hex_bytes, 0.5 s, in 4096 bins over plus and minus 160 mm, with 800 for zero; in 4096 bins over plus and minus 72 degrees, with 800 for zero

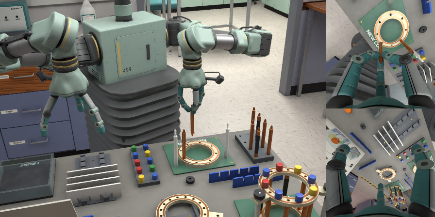R -242 458 810, 0 100 0, 85 0 53, 142, tips 0 -82 147, 71 41 147, -71 41 147. L 79 569 1073, 1 100 0, 20 0 -98, 6, tips 0 11 146, 9 -5 146, -10 -6 146. Base. Camera 730, -2 47 88, 100 3 0

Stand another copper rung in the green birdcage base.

8028057FD8008008000008008008008008008008008008007898028A48047FD808FFF800800800800800800800800800800800800
